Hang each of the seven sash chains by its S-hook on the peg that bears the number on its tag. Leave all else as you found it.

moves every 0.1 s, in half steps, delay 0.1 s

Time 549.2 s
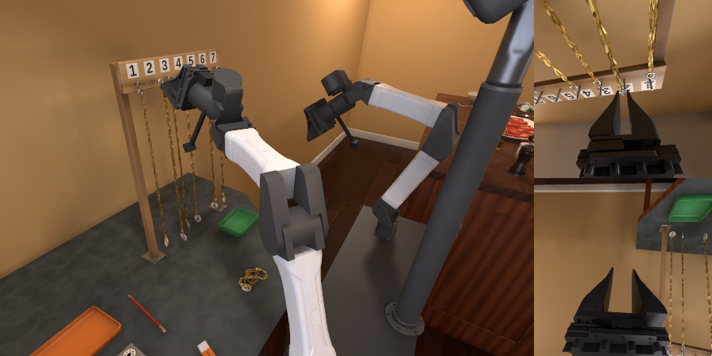C531 R541604495445568548435501424032 L434549437422466552447493416013

hold
hold
hold
hold
hold
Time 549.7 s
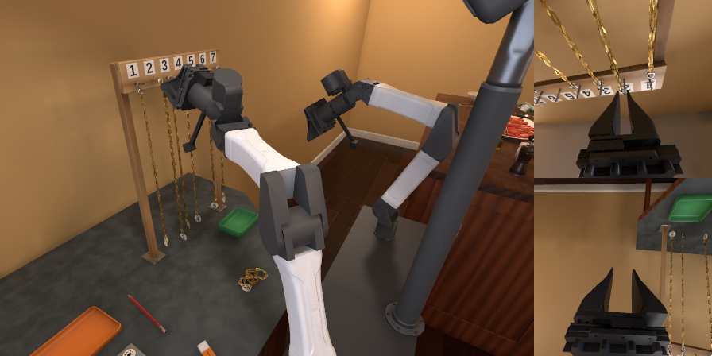C531 R541604495445568548435501424032 L434549437422466552447493416013

hold
L498492501504500502500
L497492502
L490494503
L490494506505498501500
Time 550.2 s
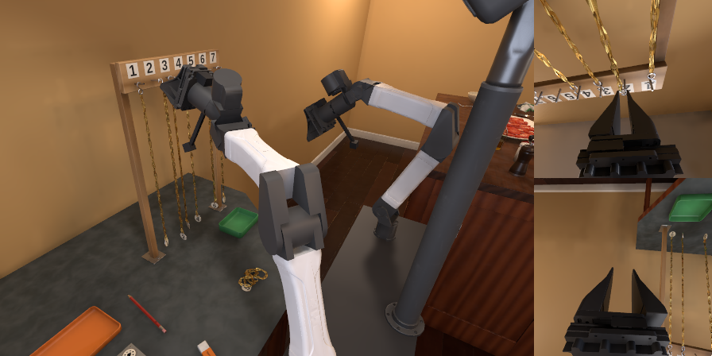C531 R541604495445568548435501424032 L434550437422465552447494416013

L485494506
L483494507505498504500
L483496507
L485498506504500502500
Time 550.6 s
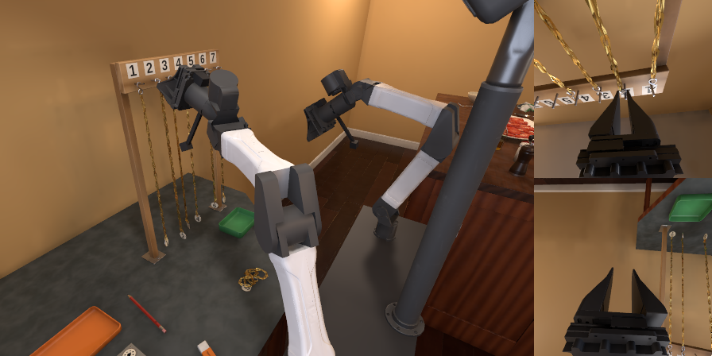C531 R541604495445568548435501424032 L430550439421464550448494415013

L490500503503500501500
L498502501
L500502500500500500500
L495504499
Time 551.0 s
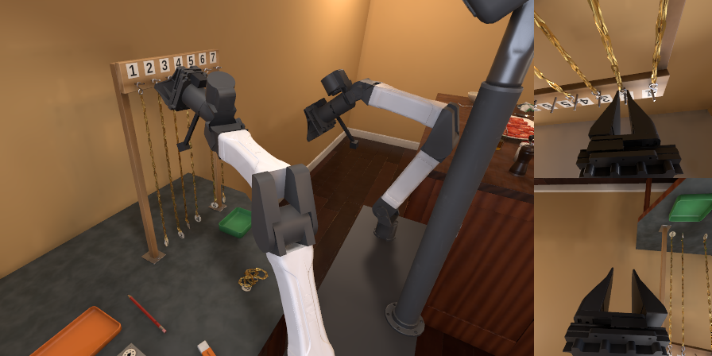C531 R541604495445568548435501424032 L430550439422463550448495415013

hold
hold
hold
hold
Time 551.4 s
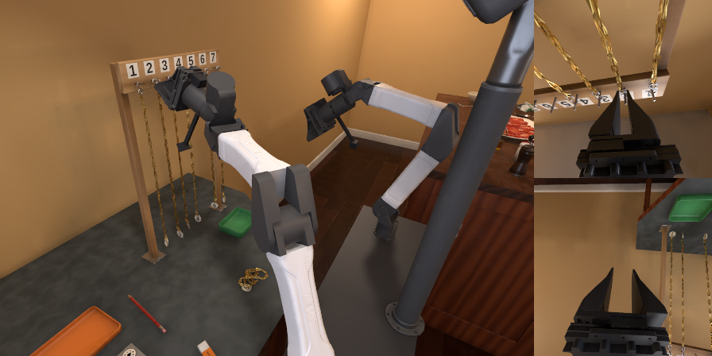C531 R541604495445568548435501424032 L430550439422463550448495415013

hold
hold
hold
hold
